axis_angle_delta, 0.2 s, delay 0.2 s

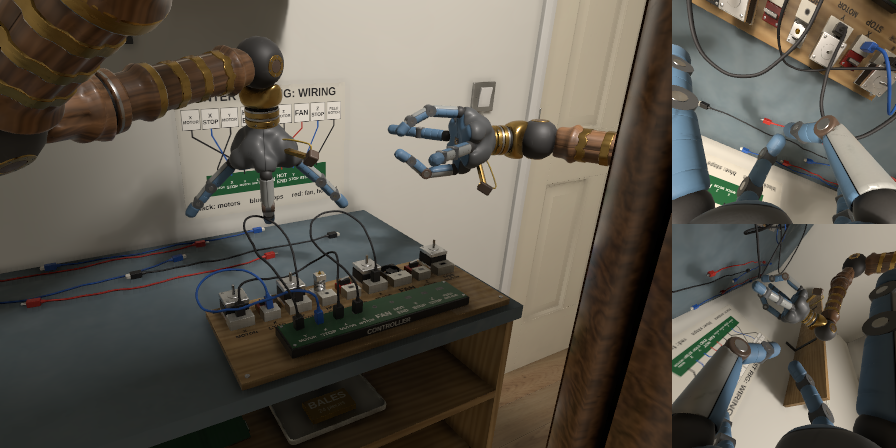R 583 -169 253, 33 94 0, 1 0 100, 24, tips 0 -21 179, 143 0 160, 0 22 178, -146 0 158. L 647 94 127, 14 -7 -99, -93 32 -16, 3, tips 0 13 175, 144 0 160, 0 -10 173, -143 0 160. Base. Camera -177 386 451, 82 -44 -37, -47 -88 1

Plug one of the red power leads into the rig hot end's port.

right position: -0.1 -0.9 0.0; rotation: 0.19 -0.53 0.83 0.2; gripper: 2.4; thumb: 0.0 0.1 0.0; index: 0.3 0.0 -0.3; middle: 0.0 -0.1 0.0; ring: 0.0 0.0 0.0
left position: 7.3 -1.7 -4.8; rotation: 0.16 0.47 0.87 17.9; gripper: 0.4; thumb: 0.0 -0.1 0.0; index: -0.1 0.0 0.0; middle: 0.0 0.3 -0.1; ring: 0.0 0.0 0.0
